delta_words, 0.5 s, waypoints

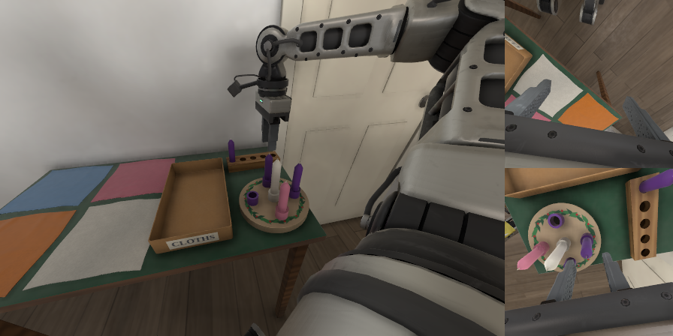R 44 206 410, 0 100 0, -25 0 97, 41. L -346 110 35, 0 100 0, -73 0 -68, 110. Base. Head -43 36. Camera 1116, 0 58 81, 100 0 0

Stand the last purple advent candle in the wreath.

R left 61 up 13 away 62 tipaway 0 L right 0 B500500500 E501500
